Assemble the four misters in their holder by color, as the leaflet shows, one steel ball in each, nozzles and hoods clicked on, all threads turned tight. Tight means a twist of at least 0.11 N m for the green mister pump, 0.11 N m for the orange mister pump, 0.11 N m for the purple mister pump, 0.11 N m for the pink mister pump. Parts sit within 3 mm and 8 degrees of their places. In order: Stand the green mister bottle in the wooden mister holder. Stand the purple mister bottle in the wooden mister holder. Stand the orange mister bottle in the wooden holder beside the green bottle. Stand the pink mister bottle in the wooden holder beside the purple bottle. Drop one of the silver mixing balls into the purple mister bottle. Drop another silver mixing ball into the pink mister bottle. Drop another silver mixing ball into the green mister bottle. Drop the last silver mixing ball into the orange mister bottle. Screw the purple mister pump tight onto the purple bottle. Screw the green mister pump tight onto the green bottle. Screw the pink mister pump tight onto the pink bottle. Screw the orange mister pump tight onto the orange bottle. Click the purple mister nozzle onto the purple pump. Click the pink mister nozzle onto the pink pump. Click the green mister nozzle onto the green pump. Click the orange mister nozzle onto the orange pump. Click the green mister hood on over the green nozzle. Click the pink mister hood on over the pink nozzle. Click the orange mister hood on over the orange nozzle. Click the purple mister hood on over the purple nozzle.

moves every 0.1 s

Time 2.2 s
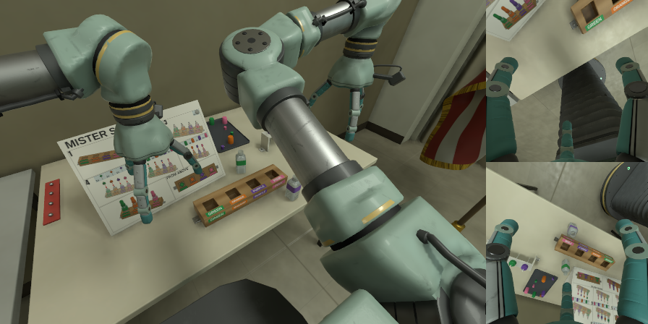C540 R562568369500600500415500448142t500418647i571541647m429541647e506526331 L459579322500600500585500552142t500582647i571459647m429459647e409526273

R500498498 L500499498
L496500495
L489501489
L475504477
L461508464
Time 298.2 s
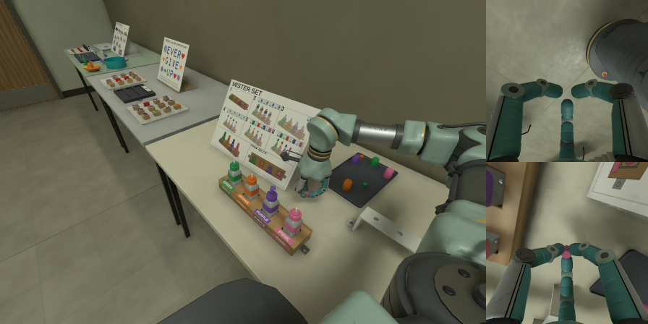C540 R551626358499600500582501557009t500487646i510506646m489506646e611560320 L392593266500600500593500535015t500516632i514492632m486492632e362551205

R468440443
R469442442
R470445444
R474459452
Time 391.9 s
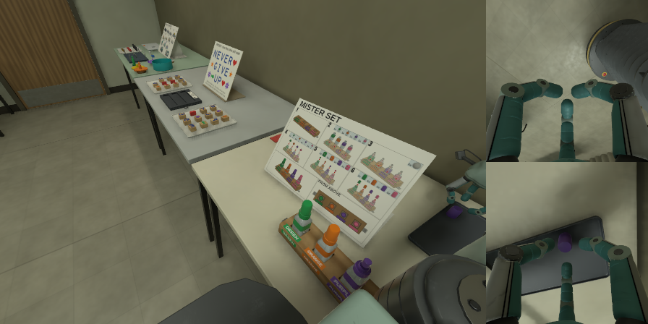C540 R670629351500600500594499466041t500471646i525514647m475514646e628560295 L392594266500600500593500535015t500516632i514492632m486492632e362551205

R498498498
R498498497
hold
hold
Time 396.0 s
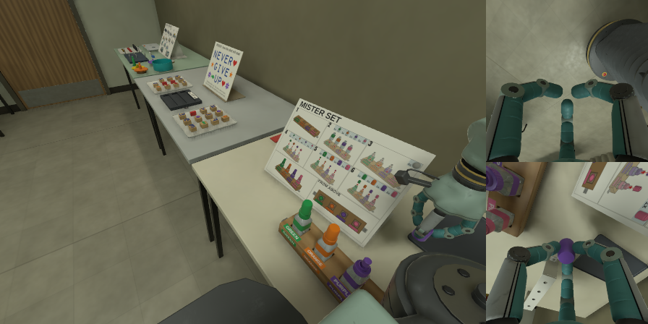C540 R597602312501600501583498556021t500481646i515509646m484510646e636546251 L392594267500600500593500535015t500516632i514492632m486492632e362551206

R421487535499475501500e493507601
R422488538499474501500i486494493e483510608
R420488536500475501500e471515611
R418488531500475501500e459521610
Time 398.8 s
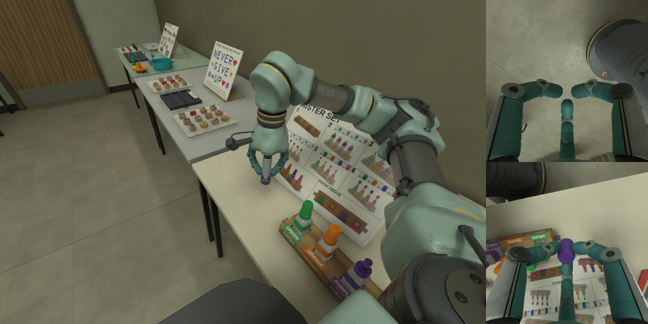C540 R517594345500600501514499599021t500481646i515509646m484510646e583557339 L392594266500600500593500535015t500516632i514492632m486492632e362551205

B489509466
B485513451
B481517439
B478520429
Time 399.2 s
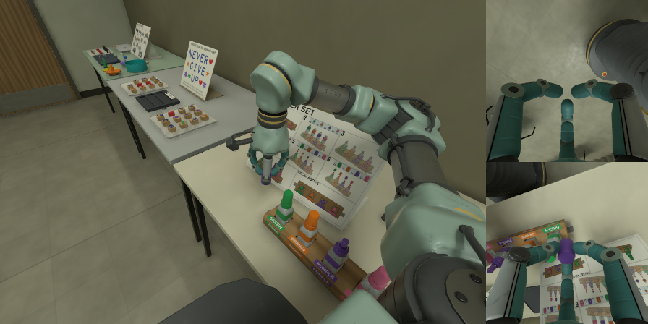C540 R517594345500600501514499599021t500481646i515509646m484510646e583557338 L392593266500600500593500536015t500516632i514492632m486492632e362551204

B476522424
B476522421
B477522422
B478521426
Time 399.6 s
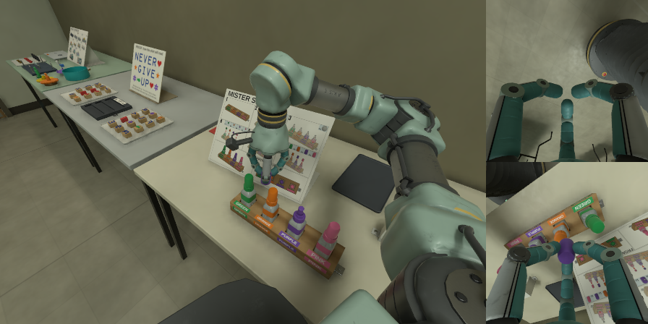C540 R517594345500600501514499599021t500481646i515509646m484510646e583557339 L392594266500600500594500535015t500516632i514492632m486492632e362551205

B480518435
B484514447
B488511461
B493507476
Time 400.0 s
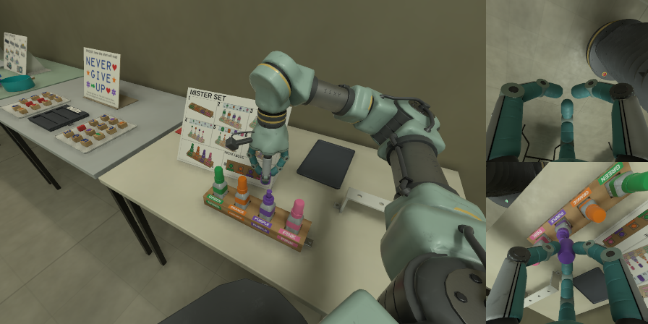C540 R516594346500600501514499599021t500481646i515509646m484510646e583557340 L392594267500600500593500535015t500516632i514492632m486492632e362551206

hold
hold
hold
hold
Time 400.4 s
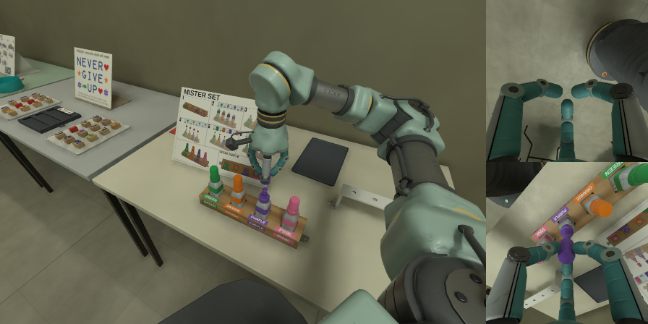C540 R516594345500600500514500599021t500481646i515509646m484510646e583557339 L392594266500600499594500535015t500516632i514492632m486492632e362551205

hold
hold
hold
hold
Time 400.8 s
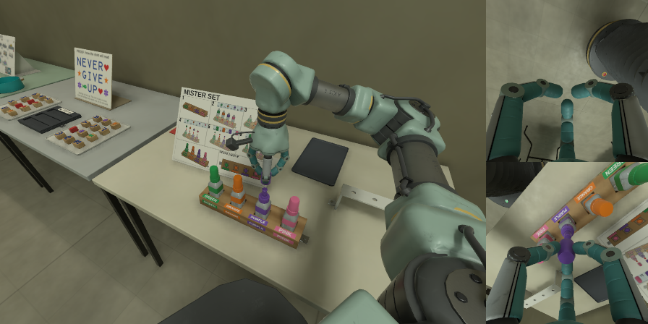C540 R517594345500600501514499599021t500481646i515509646m484510646e583557339 L392594266500600500593500535015t500516632i514492632m486492632e362551205

hold
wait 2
R501499499
R501501500
R501507501
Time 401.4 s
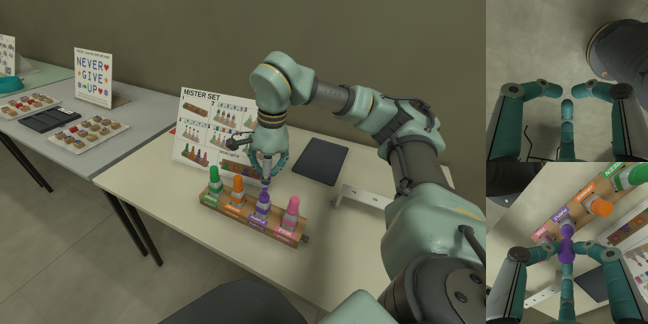C540 R517594345500600501514499599021t500481646i515509646m484510646e583557339 L392594266500600500594500535015t500516632i514492632m486492632e362551205

R501514501500499500500
R501517500
R501516499
R501511498500499500500
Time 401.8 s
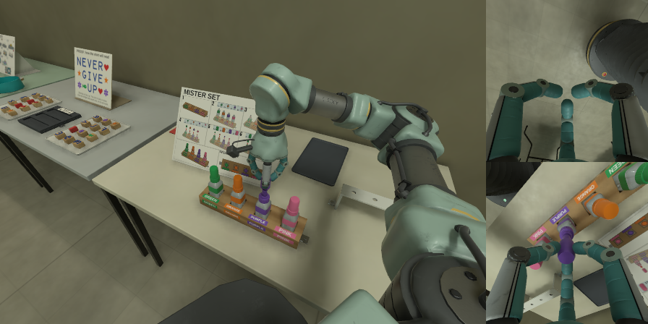C540 R517600346500600500513500599021t500481646i515509646m484510646e584559339 L392594266500600500593500535015t500516632i514492632m486492632e362551205

hold
hold
R500499499
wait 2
R500505500t500517492i477487485m523487486
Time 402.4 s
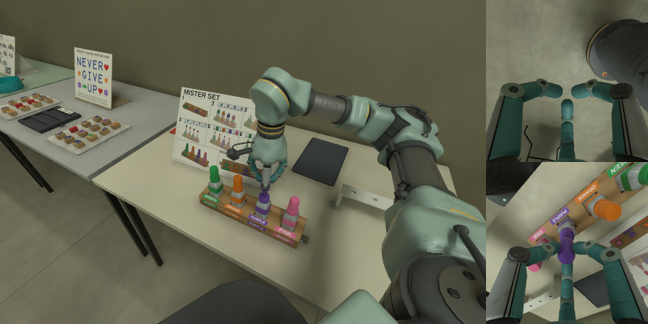C540 R517601345500600500513500599021t500481646i515509645m484510646e584560339 L392594266500600500593500535015t500516632i514492632m486492632e362551205

R501511500t500528483i465480470m534480471
R501519500t500532479i462478464m538478465
R501522500t500531480i463479466m537479467
R500523499m536479468
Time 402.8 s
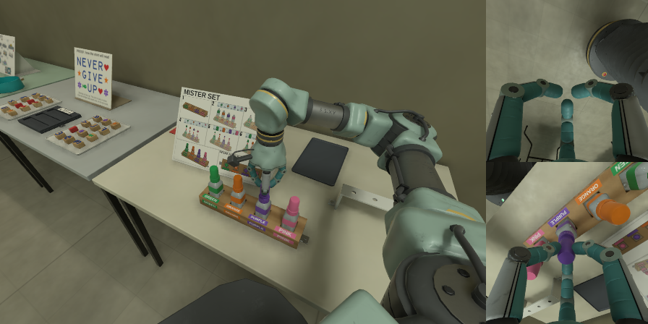C540 R517607346500600500513500599019t500482645i514508645m485509645e585563338 L392594266500600500593500535015t500516632i514492632m486492632e362551205

R500522499i462479465m536478467
R500519499t500531480m537478467
R501517499
Rt500533477i461478463m538477464
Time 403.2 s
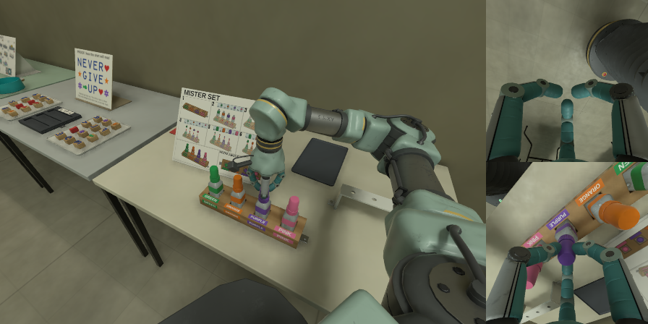C540 R516610347500600501513499599018t500483645i514509644m485510644e585565339 L392594267500600500593500535015t500516632i514492632m486492632e362551206

Rt500534476i460477462m540476462
R501508500t500535475i459476459m541476460
R501502500t500536473i459475457m541475458
R501495500i458475456m542475457
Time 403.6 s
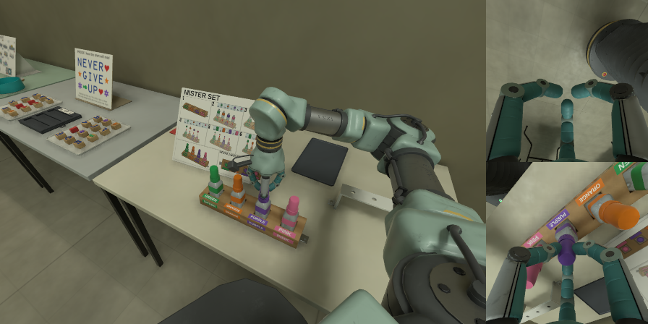C540 R516610346500600501513499599018t500483644i514509644m485510644e585565339 L392594267500600500593500535015t500516632i514492632m486492632e362551206

R501490500
R501489499
hold
Rm540474458
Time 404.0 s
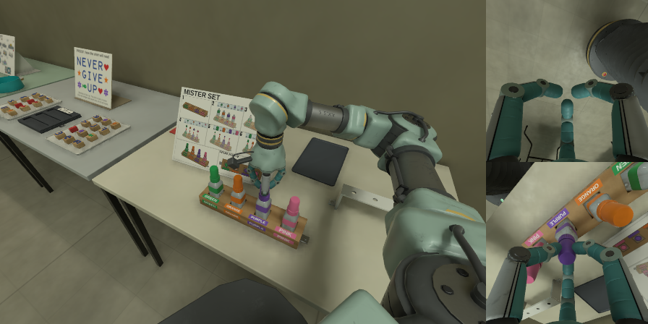C540 R517608346500600500513500599018t500483644i515508645m486511644e585563338 L392594266500600500593500535015t500516632i514492632m486492632e362551205

hold
Rt500535474i458477457
hold
hold
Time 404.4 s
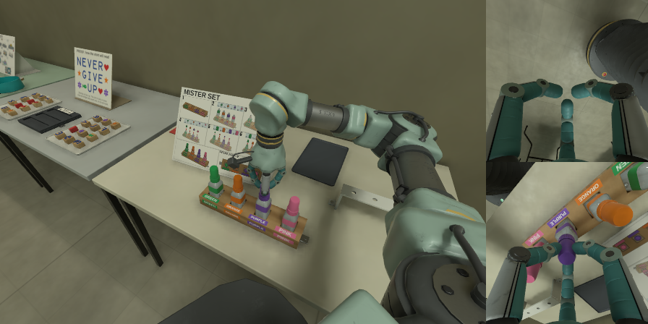C540 R517607346500600500513500599018t500483644i515508645m486510644e585563338 L392594266500600500593500535015t500516632i514492632m486492632e362551205

hold
hold
R500503499
R500508499
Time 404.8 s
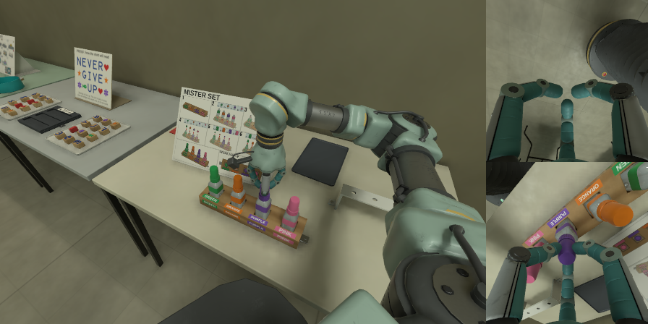C540 R517608346500600501513499599018t500483644i515508645m486510644e585563338 L392594266500600500593500535015t500516632i514492632m486492632e362551205

R501508499
R501505499
hold
hold
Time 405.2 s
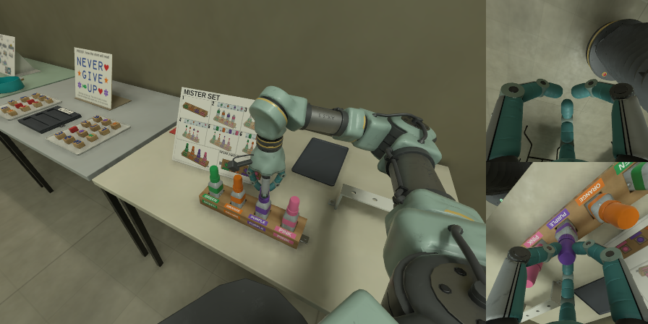C540 R517610346500600501513499599018t500483644i515508645m486510644e585565338 L392594266500600500593500535015t500516632i514492632m486492632e362551205

Rt500528482i465480470m533478472
Rt500510495i486492493m513491493
Rt500499500i500500501m500500501
Rt500498500i501501500m499501500
Rt500498500i502502500m498501500
Rt500497499i503502499m497502499
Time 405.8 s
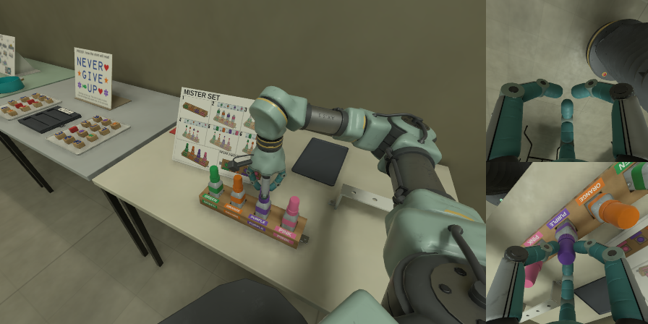C540 R517610346500600500513500599025t500479645i517510646m483512645e585565338 L392594266500600500593500535015t500516632i514492632m486492632e362551205

Rt500486500i513508500m488506500
Rt500480501i518510501m482509501
Rt500485501
Rt500492501i508505501
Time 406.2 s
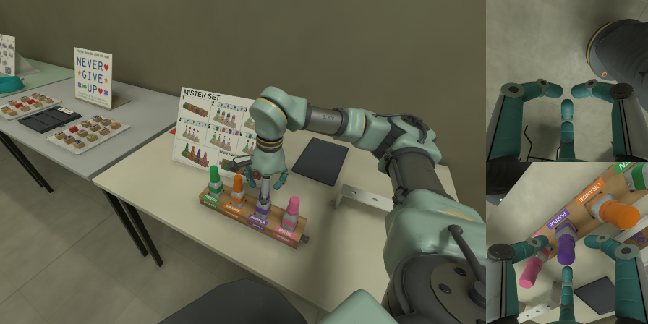C540 R517610346500600500513500599061t500461646i534519646m467520646e585565338 L392594266500600500594500535015t500516632i514492632m486492632e362551205

hold
hold
R500497499
R500491499
R500481499
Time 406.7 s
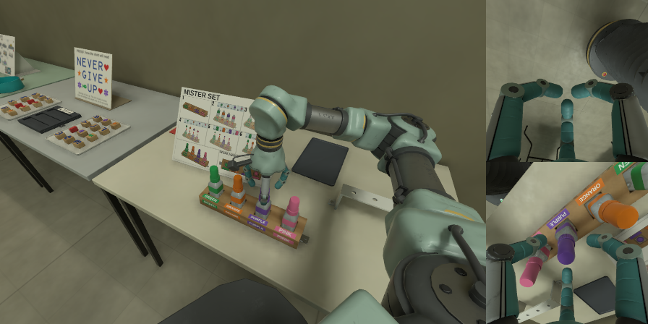C540 R517609346500600500513500599065t500459646i535520647m465521646e585564338 L392594266500600500594500535015t500516632i514492632m486492632e362551205

R500463498e494484504
R499447495
R497437484
R495438472
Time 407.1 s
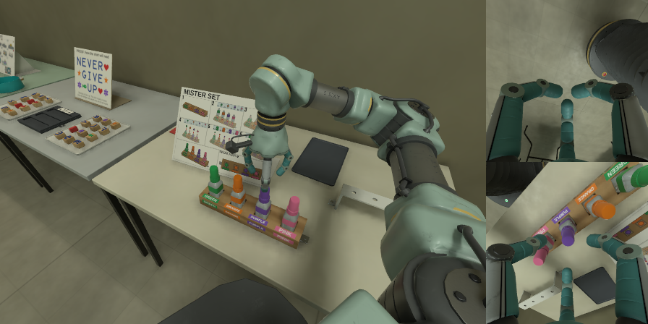C540 R516593344500600501513499599065t500459646i535520647m465521646e583557339 L392594266500600500593500535015t500516632i514492632m486492632e362551205

R492453457
R490471448e478481507
R489488446e476495509
R490499450
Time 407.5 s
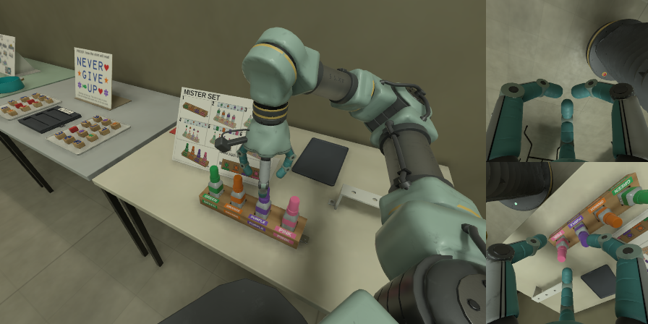C540 R513583328500600501513499599065t500459646i535520647m465521646e577550341 L392594266500600500593500535015t500516632i514492632m486492632e362551205

R493506461
R495510472
R498508485
R499505493
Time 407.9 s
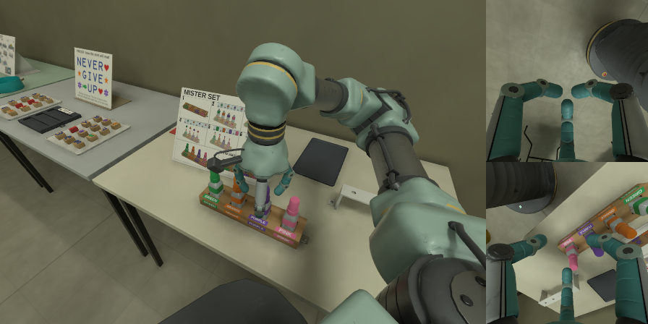C540 R511587319500600501513499599065t500459646i535520647m465521646e571553344 L392594266500600500593500535015t500516632i514492632m486492632e362551205

hold
hold
R501499499
hold
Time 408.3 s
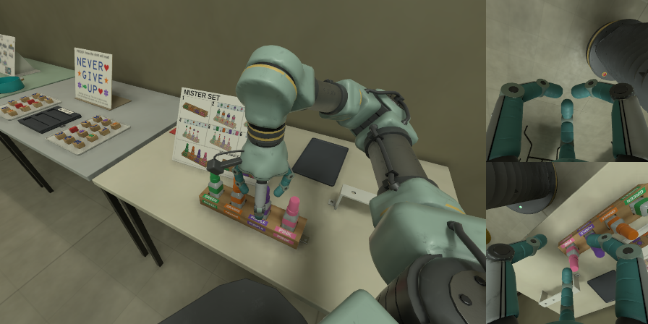C540 R511587319500600500513500599065t500459646i535520647m465521646e571554344 L392594266500600500593500535015t500516632i514492632m486492632e362551205

hold
hold
hold
hold
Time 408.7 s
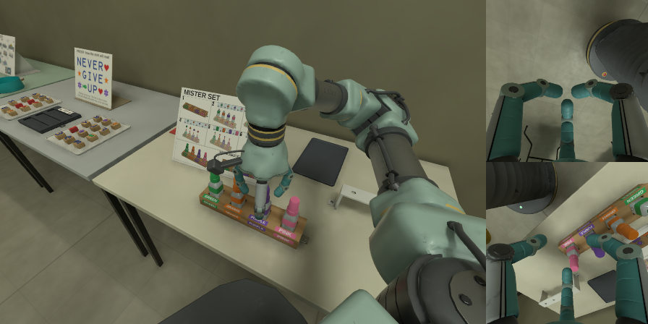C540 R511587319500600500513500599065t500459646i535520647m465521646e571554344 L392594266500600500593500535015t500516632i514492632m486492632e362551205

done
